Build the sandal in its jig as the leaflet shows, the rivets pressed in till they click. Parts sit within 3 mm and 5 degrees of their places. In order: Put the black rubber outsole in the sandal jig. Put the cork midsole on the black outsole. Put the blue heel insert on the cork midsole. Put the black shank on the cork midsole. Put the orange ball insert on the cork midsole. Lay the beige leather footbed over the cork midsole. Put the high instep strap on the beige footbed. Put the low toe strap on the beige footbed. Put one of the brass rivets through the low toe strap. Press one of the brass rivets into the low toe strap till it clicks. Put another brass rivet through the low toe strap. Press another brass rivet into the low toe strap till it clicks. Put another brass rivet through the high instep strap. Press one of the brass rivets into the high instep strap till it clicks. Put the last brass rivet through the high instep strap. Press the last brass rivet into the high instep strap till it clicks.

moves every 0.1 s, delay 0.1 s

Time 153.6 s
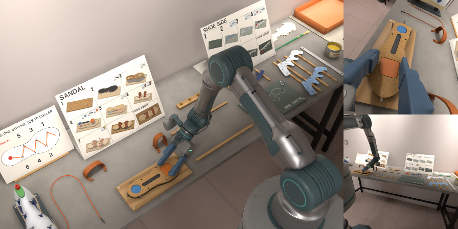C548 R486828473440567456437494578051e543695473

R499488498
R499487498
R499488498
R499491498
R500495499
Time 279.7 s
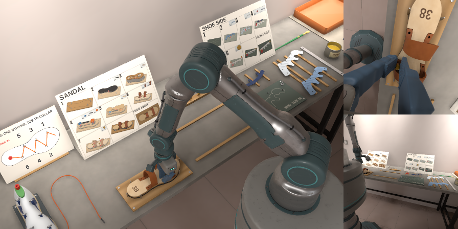C548 R489827459498600500448499585010e520672445

R501503499500500501500
R501502500
R502502500
R502502499
hold
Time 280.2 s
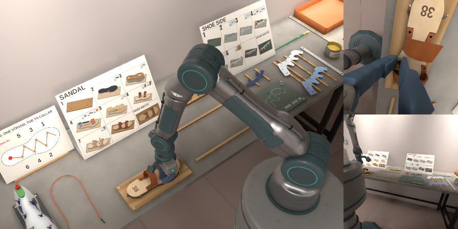C548 R490829459497600500448499585010e519674446

R501500498
hold
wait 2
R501498500500500500510
R501498500500500500504
hold
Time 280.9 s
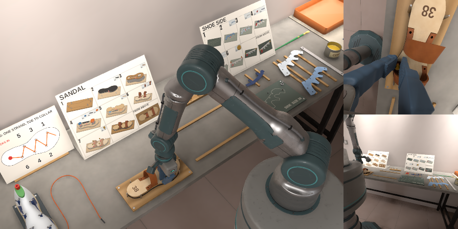C548 R489829458497600500448499585010e519674446

hold
R501495499
R501488500
R503487498501500500500
R506492494504500501500
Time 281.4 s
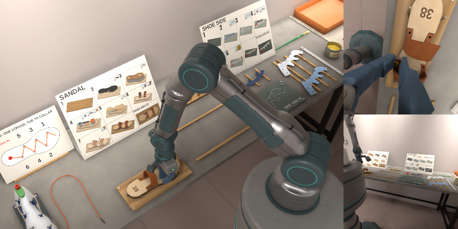C548 R489826458497600500448499585014e520673446

R505499492504500501500
R503502494
R502504498
R502504500
R501504500
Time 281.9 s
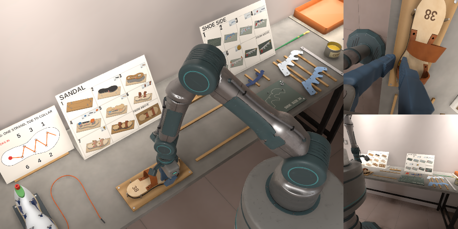C548 R491827456497600504448495585014e520671443

R501505500
R501507500
R501511500
R501509499
hold
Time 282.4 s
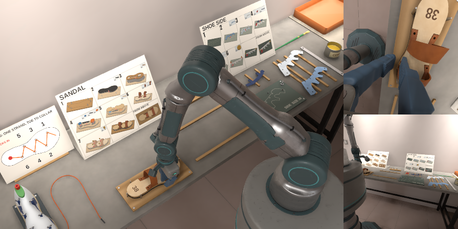C548 R491828456497600504448495585014e519673443

hold
R501504500
R501501500
hold
hold
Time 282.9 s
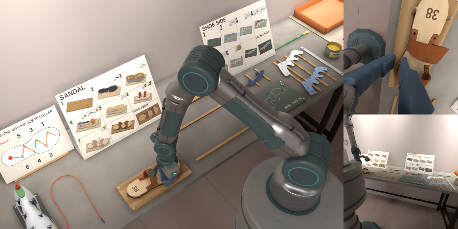C548 R491828456497600504448495585014e519673443

R500488499
R500473500
R504459506500499501500
R509456515500499501504
R514470531500499502500
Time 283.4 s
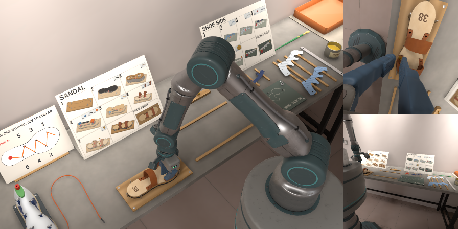C548 R492816458496600504447494585014e525664442

R519488545500498503500
R521499552500498503500
R522501552500498503500
R522502551501497503500
R523503551501497503500
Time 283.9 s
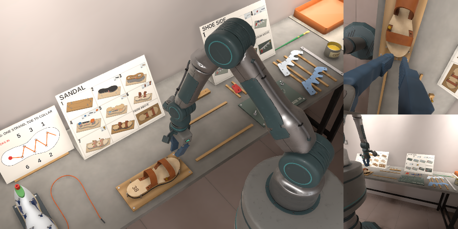C548 R502811483490599503444492583018e538660455

R523503551500498503500
R522503551500498503500
R521504552501497503500
R520505552501497503500
R519505552501498503500
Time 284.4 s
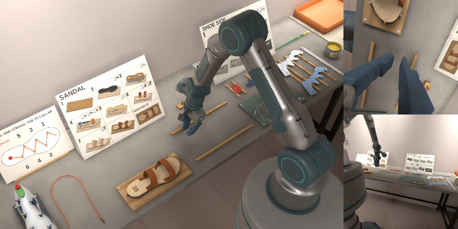C548 R513813512485599502441489580018e549664473

R518505552501498503500
R516506553501498503500
R515507553501498503500
R513508553500498503500
R512509554500498503500
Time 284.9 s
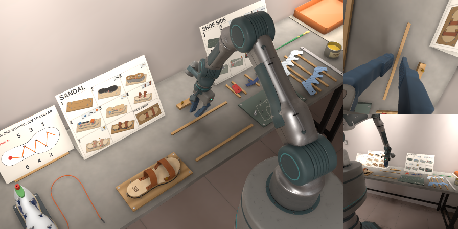C548 R522817541479598501438486577018e559675488

R511510554501498503500
R510511553501498503500
R508511551501498503500
R506510547501498503500
R504507536
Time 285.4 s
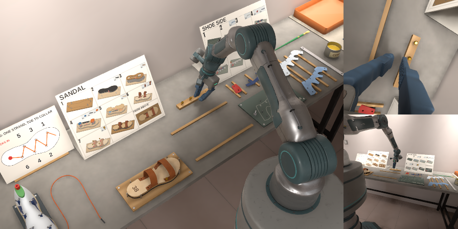C548 R528824570474597499435484574018e566694502

R503505523
R501502511501500501500
hold
hold
hold
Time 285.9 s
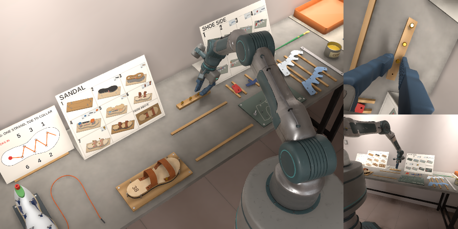C548 R529826579473596499435482574018e568705507

hold
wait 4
R499498498
hold
hold
hold
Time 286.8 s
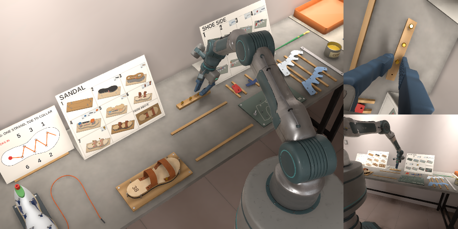C548 R528826578473596499435482574018e568705506

R498506499
R496513498
R495514498501500500500
R496511498
R499506497
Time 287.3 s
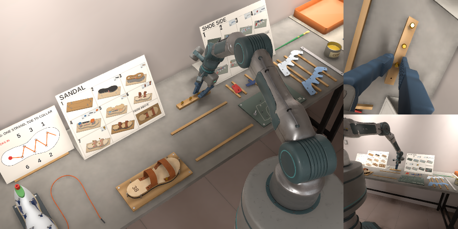C548 R527830578473596500435482574018e567708507

hold
hold
hold
R501498499500500500489
hold
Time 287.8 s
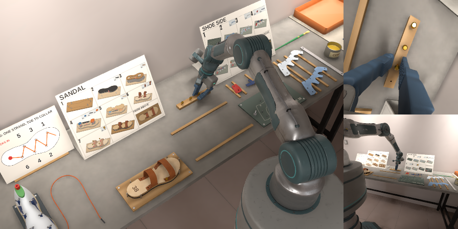C548 R527832578473596500435481574018e567709507

hold
R500499499
hold
hold
R500499499500500500496
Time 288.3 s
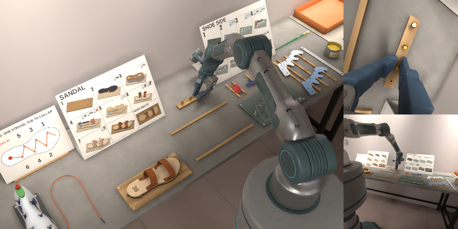C548 R527832578473596500435482574010e567709507

hold
hold
R500499499500500497500
R500498499500500495500
R500498499500500494500
